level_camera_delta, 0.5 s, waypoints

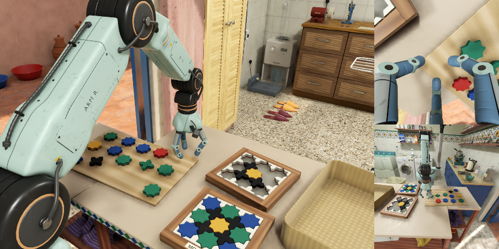R 2 569 862, 1 100 0, -97 1 23, 46, tips 0 -31 146, 27 15 147, -27 15 146. Base. Camera 641, 0 48 88, 100 0 0

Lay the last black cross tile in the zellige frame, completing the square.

R301500510500477501501t500501500i500500500m499500500 B500500500
